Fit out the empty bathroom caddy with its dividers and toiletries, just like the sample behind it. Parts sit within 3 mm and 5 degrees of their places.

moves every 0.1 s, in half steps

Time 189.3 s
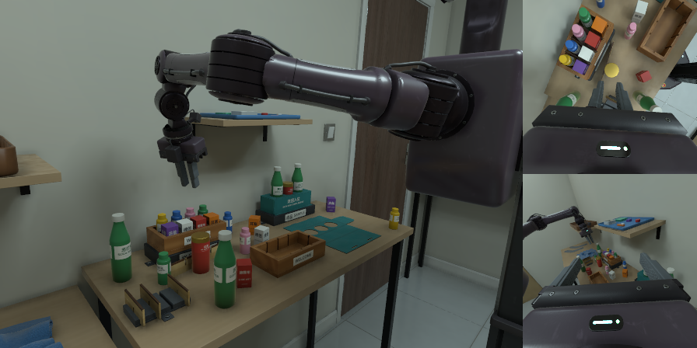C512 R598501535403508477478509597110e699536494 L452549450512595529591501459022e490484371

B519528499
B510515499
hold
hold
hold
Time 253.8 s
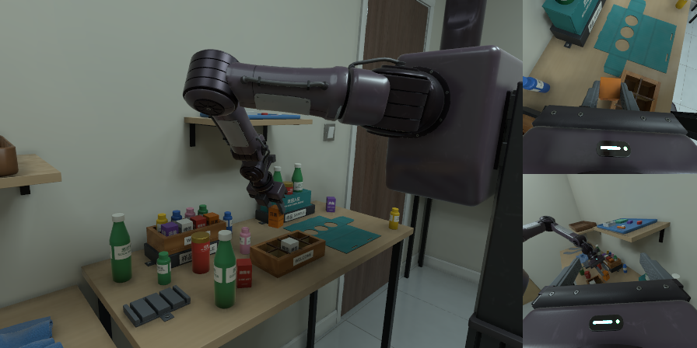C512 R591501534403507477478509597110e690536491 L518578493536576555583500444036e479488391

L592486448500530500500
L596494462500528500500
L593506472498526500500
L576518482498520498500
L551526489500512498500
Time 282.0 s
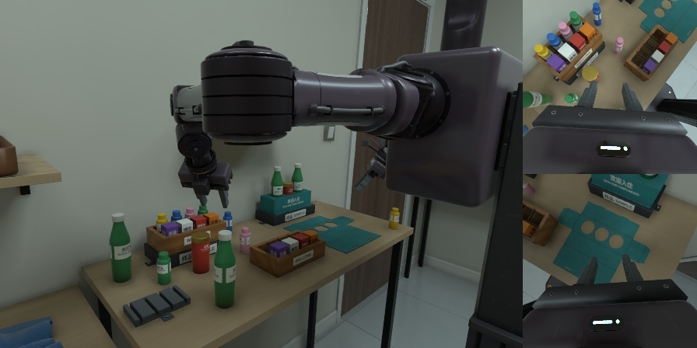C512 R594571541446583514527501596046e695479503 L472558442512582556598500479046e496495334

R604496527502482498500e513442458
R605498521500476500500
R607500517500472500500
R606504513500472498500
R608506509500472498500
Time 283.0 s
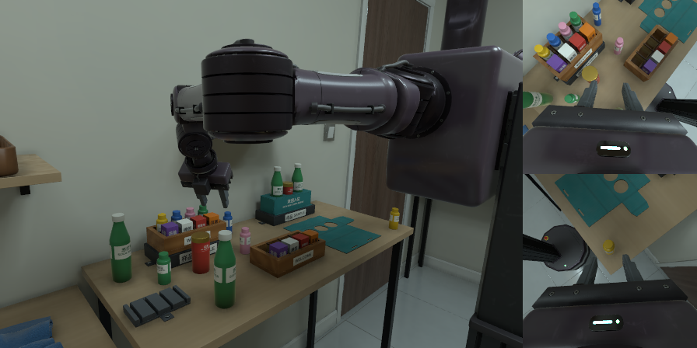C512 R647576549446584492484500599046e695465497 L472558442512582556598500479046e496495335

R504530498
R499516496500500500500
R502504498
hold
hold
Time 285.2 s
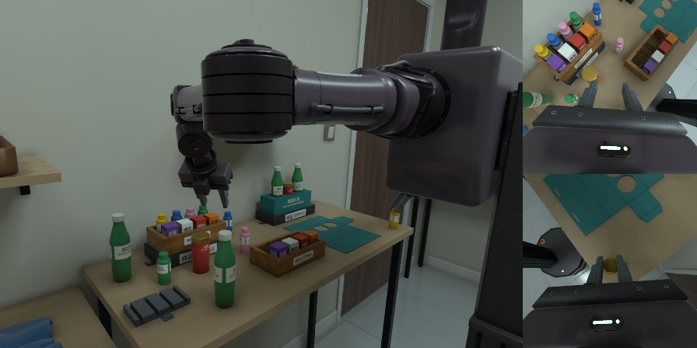C512 R632593546446584491484500599023e694477504 L472558442512582556598500479046e496495334

hold
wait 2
R496484499
R487468496500504500500
R460460489500512500500
R433458482502520500500
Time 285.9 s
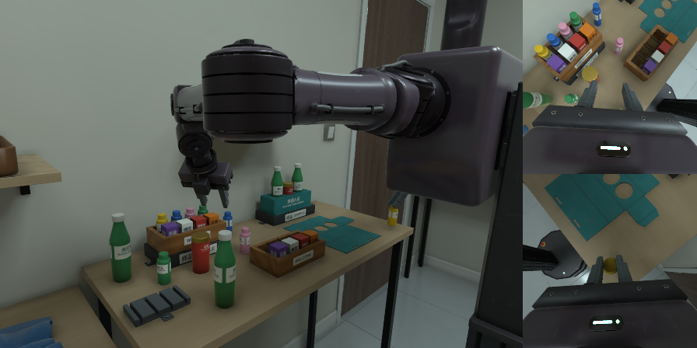C512 R628588545446584493488501599023e694474502 L473558442512582556598500479046e496495335

R417462478502524500500
R408468473500526500500e506518499
R406472472498528502500
R405474470500528502500
R407476467500526500500
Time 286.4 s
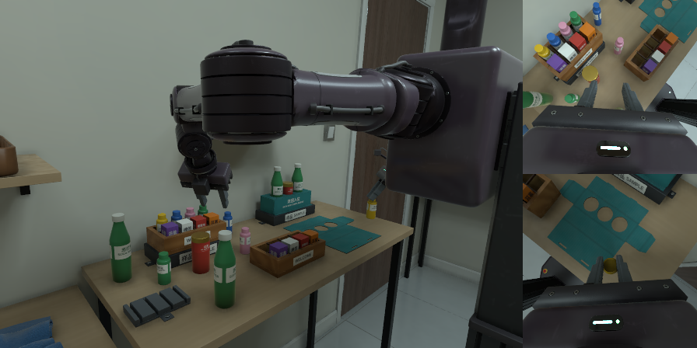C512 R603579538446584507513500599023e695478503 L472558442512582556598500479046e496495335

R407476463500520500500
R408478459500512500500
R408480457500502500500
R409482453500492502500
R411484449500484502500
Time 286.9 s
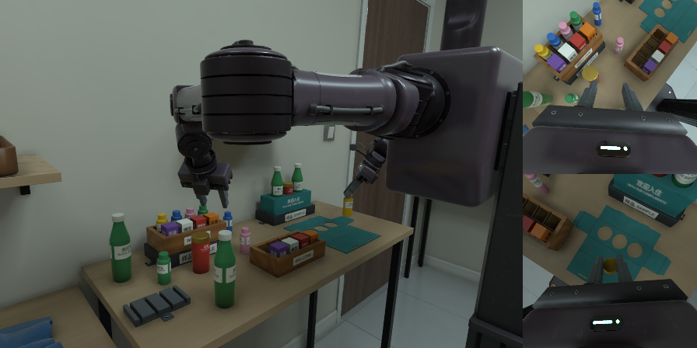C512 R577574528446584511520500598023e688500513 L472558442512582556598500479046e496495334

R413484447500478500500
R412484445500476500500e408584538
R414486440500480500500e400566535
R416486438500486500500e393558528
R418486438500492500500
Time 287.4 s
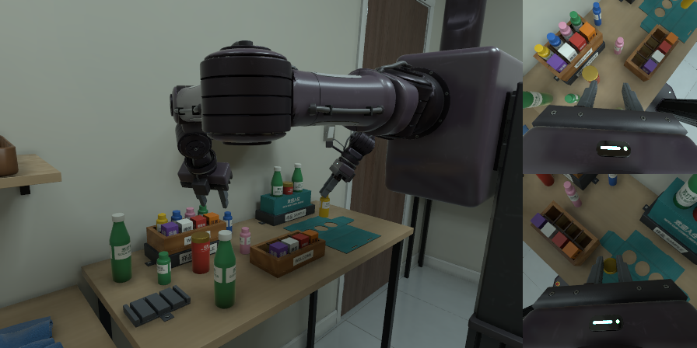C512 R553570512445584501502500600023e663521523 L472558442512582556598500479046e496495334

R420488438
R421488435500502500500e387520512
R421488433e389490516
R425490433500504500500e391476512
R427492433498506502500e394470503
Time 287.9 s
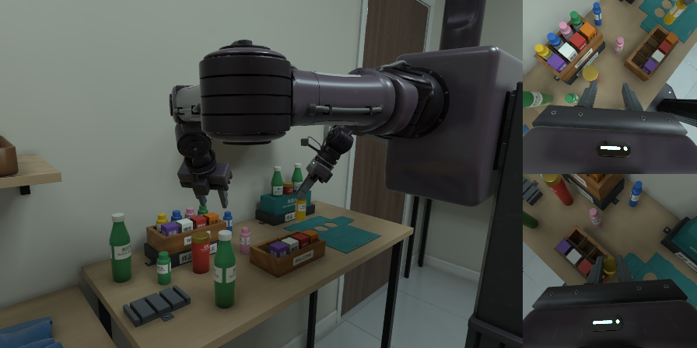C512 R530567495446584502503500600023e632524526 L472558442512582556598500479046e496495334

R429496430498506502500e394476491
R430496428500504500500e391474482
R432500426500504500500e393480469
R436504427500506500500
R450512438
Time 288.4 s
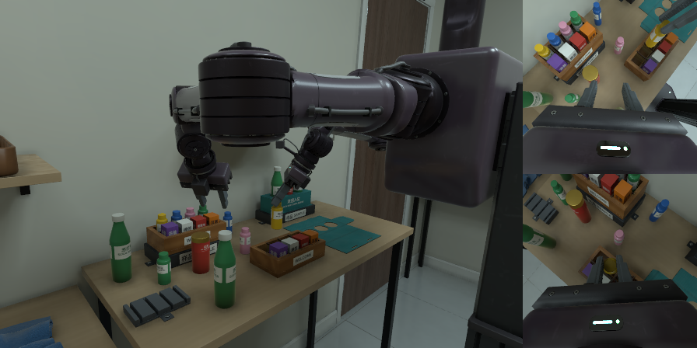C512 R510568475446584504508500600023e603518520 L472558441512582556598500479046e496495334

R464518454500502502500
R485520476
R499514494
R504506501
R504502501
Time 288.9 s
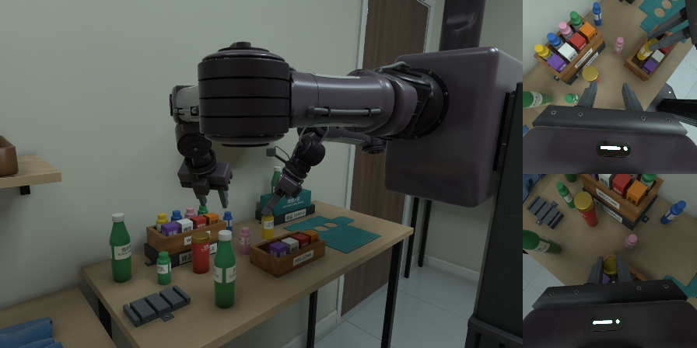C512 R504572469445584505509500600023e598520516 L472558442512582556598500479046e496495334

hold
hold
hold
hold
R506496501
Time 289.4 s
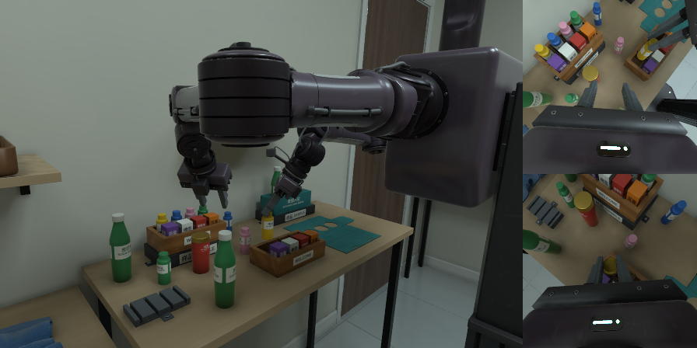C512 R504572469445584505509500600023e598520516 L472558441512582556598500479046e496495334

hold
hold
R504498499
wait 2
R502516500
R500536500
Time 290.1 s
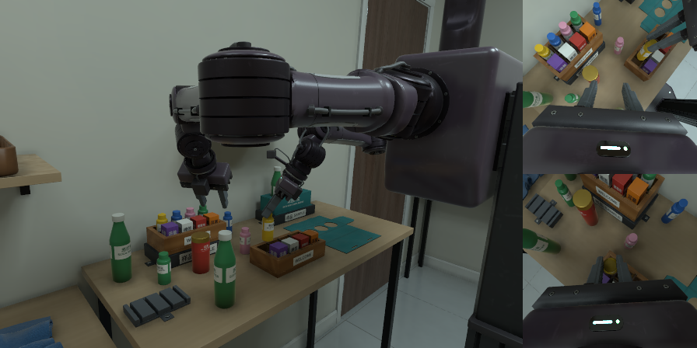C512 R505575469446584505509500600023e598521516 L472558441512582556598500479046e496495334

R500550500
R502554500
R504550499
R504540501
R504526499
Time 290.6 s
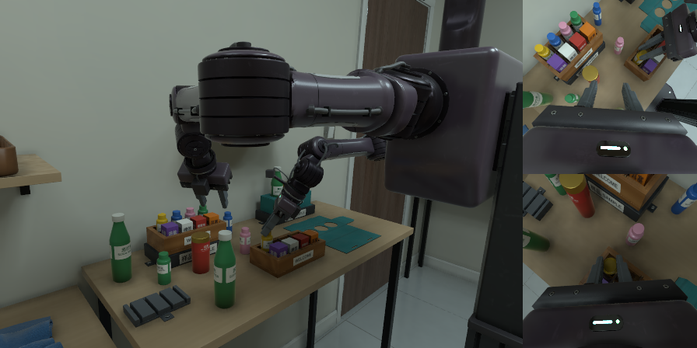C512 R504588469446584505509500600023e601526515 L472558442512582556598500479046e496495334

R502514500
R502506500
hold
hold
R504498499500502500510
hold
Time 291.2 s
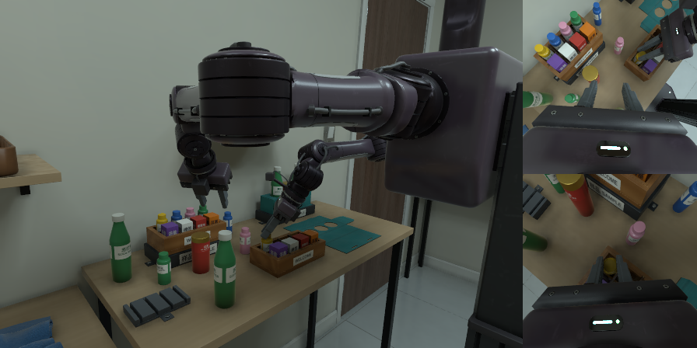C512 R504590469446584505510500600023e601527515 L472558442512582556598500479046e496495334

hold
hold
hold
hold
R502490500 L507494505500498500500
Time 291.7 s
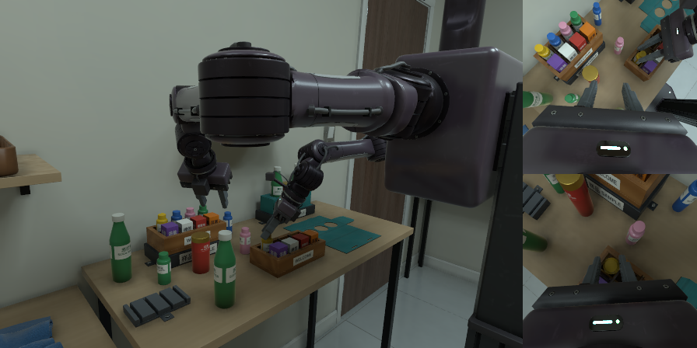C512 R504590469446584505510500599033e601527515 L472558442512582556598500479046e496495334

R502476500 L512486515500492500500
R509460509500498500500 L524486531500484500500
R519448526 L537498552498474500500
R534448548500500502500 L547512567498468500500
R547456569 L552522574498464500500
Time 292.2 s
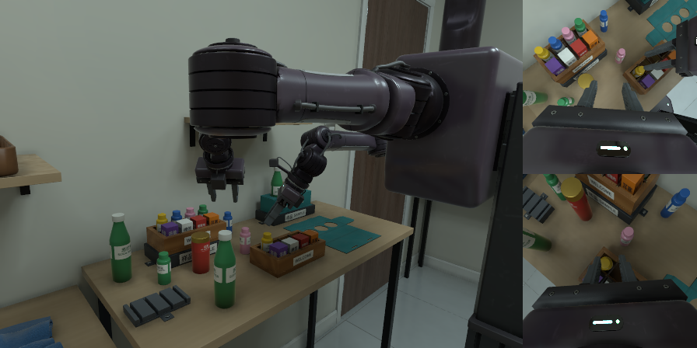C512 R507580473445584505509500600033e605523519 L478557450504582557600500494046e492493340

R555466582 L554530576498464500500e454470582
R557472584 L554538574498464500500e453466603
R557476584500500502500 L547546569500464500500e458476614
R557482585 L544556561500468500500
R555484586 L534560544500476500500
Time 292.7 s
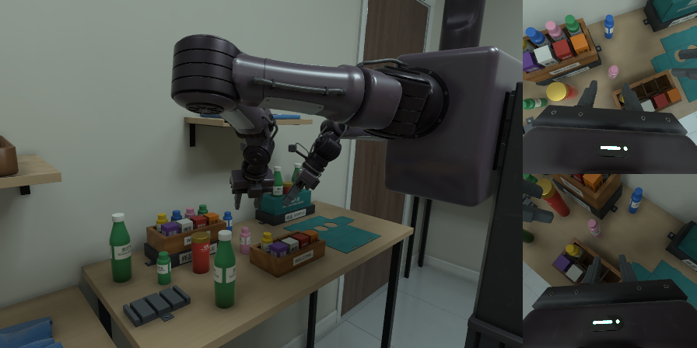C512 R523572498444583505509500600033e628517529 L492570472483583553595500530046e480487368

R557490584 L519562522500486500500
R557492585500500502500 L507552505
R559496583 L504532498
R559502583 L502514498
R557510585
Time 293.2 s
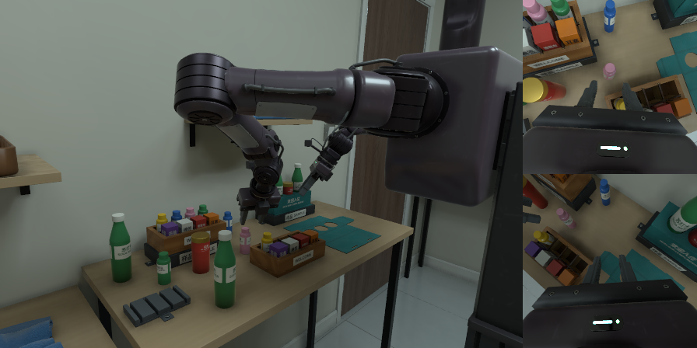C512 R537570519444582505509500600033e652512529 L495581475480583552593500536046e479491376

R548518575500500502500
R535528556 L500500498
R522530533
R509522511
R502512500
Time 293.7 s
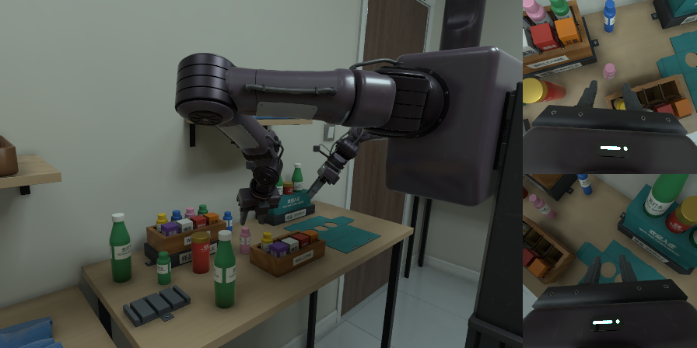C512 R547577535443582505509501600033e661511527 L494582476480583552593500536046e479491376

hold
R501500496
hold
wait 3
R500500498
hold
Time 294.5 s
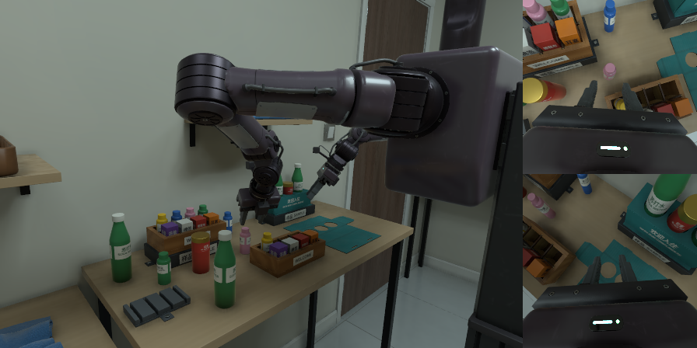C512 R547578535443582505509500600033e661512527 L494582475480583552593500536046e479491376

hold
hold
L496508513
L489516526
R500498498 L485526538
L481530545
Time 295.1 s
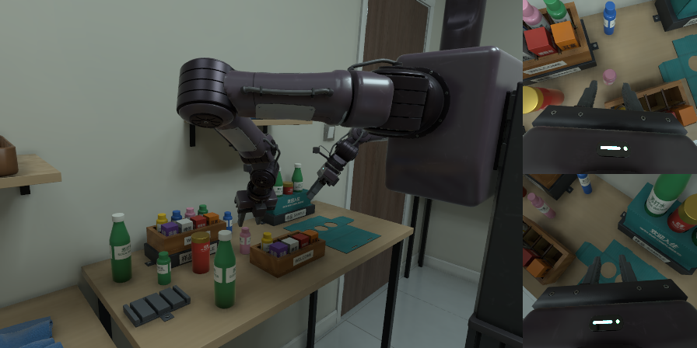C512 R547578535443582505509500600033e661512527 L492585481480583552593500536046e479493382

L485532538e500508550
L490526530500500500475e501508542
L494520515
L499514504
L500506500
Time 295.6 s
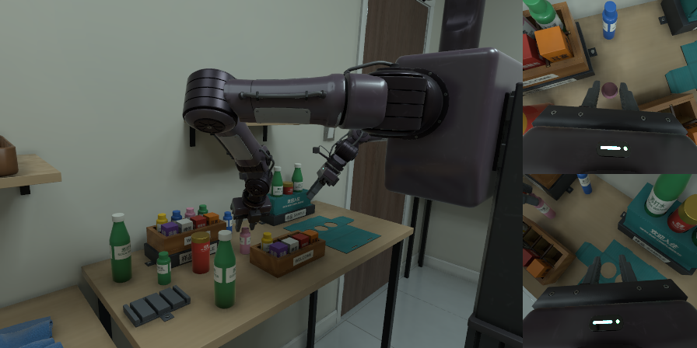C512 R547578535443582505509500600033e661512527 L489592488480583552593500536029e479496390

hold
hold
L502480498
L504460498500504500497
L518436500500514500500
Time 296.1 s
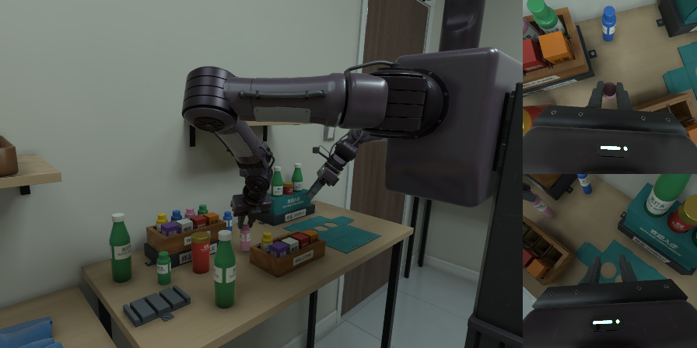C512 R546578535443582505509500600033e661512527 L489589488481583552594500534023e479494389

L534424498500524500500
L546430498500532500500
L550448498500536500500
L550464498500538500500e501480496
L550470498502538500500e502482498
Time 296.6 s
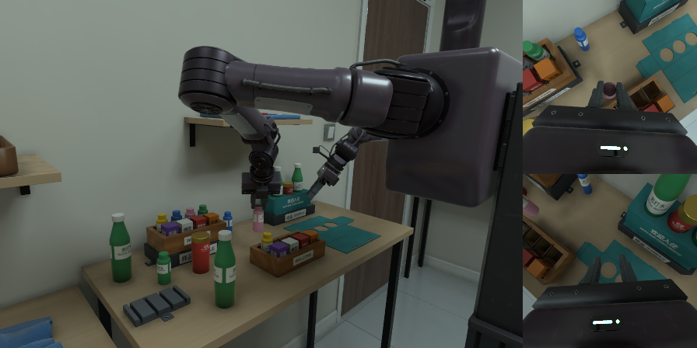C512 R547578535443582505509500600033e661512527 L501573488497584555600500505023e479487384

L550476498502538500500
L552482495500538500500
L552484495500538500500
L552488495500538500500
L552494495500538500500
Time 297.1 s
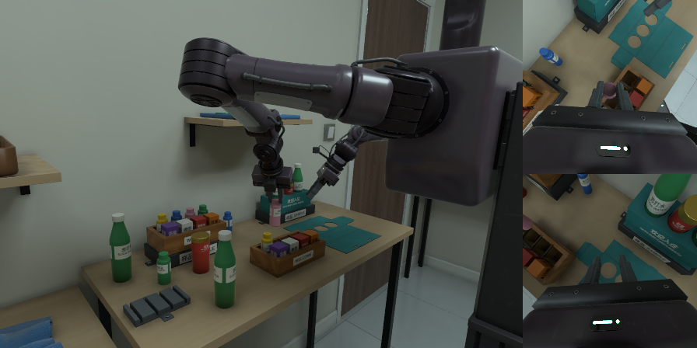C512 R547578535443582505509500600033e661512527 L515568488517583553595500469023e479484384

L550500494500538500500
L544506494500534498500
L536514495500526498500
L520516496500516500500
L507516495
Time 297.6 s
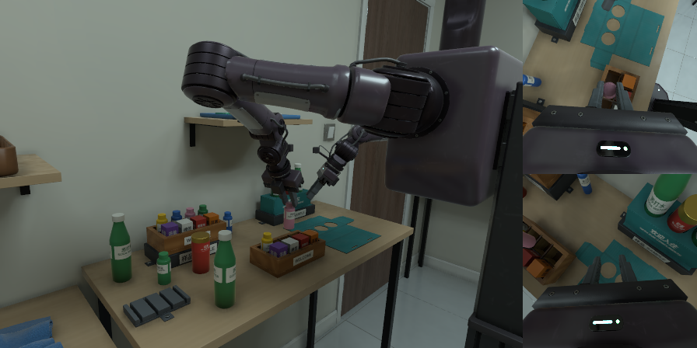C512 R547578535443582505509500600033e661512527 L525571487531583546583500444023e479485389

hold
L502502498
hold
hold
hold
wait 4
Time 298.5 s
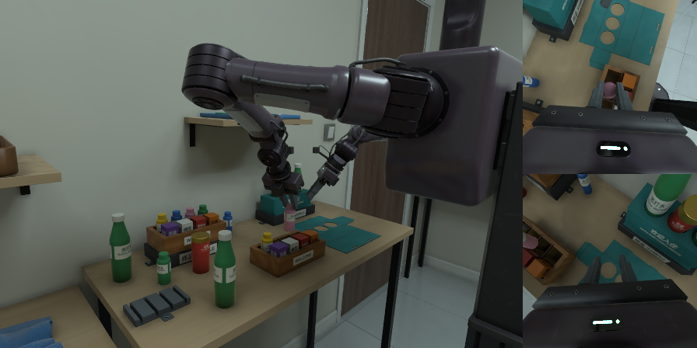C512 R547578535443582505509500600033e661512527 L525572487531583546583500444023e479485389

L499516496
L498536496e499514510
L499550496e500520516
L500556498e501524520
L500550498
